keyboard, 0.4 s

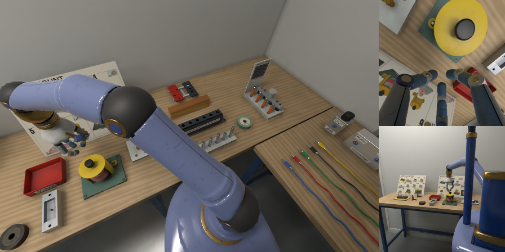R -413 537 294, 0 100 0, -80 0 -60, 20, tips 0 -18 146, 15 9 147, -16 9 147. Base. Head -14 54. Camera 667, 0 81 59, 100 0 0

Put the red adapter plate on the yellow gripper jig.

> d11 r13 w12 e3 z20 thumb 0 -12 0 index 11 6 0 middle -10 6 -1
